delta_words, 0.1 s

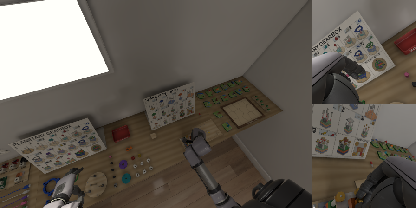R 254 780 218, 0 100 0, 39 0 92, 6, tips 14 35 124, 21 57 126, 5 55 125, -12 43 56, -28 40 51. L -380 690 -34, 0 100 0, 47 0 -88, 96, tips 15 12 123, 26 -105 124, 5 -106 125, -16 -106 122, -40 -102 103. Base. Head -28 58. Camera 910, 0 85 53, 100 0 0

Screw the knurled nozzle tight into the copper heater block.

R down 1 tipaway 0 close 6t499500500i500501500m500501500r500500500l500500500 L right 0 B500500500
